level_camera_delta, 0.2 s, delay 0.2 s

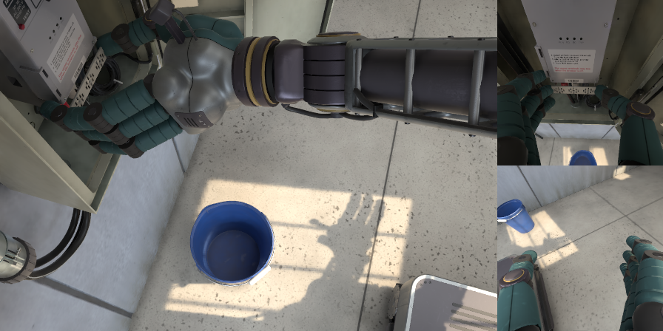R 949 1321 469, -65 58 49, 67 13 73, 202, tips 0 -119 232, 37 116 235, 0 116 235, -37 116 235. L -208 580 384, -90 36 24, 25 0 97, 97, tips 0 49 231, 37 -88 235, 0 -77 236, -37 -77 235. Camera 1822, 1 92 38, 100 -1 0

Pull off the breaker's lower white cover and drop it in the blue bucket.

R499500500500500500500 L530500492500500500486t500479495i500500500m500531498r500500500
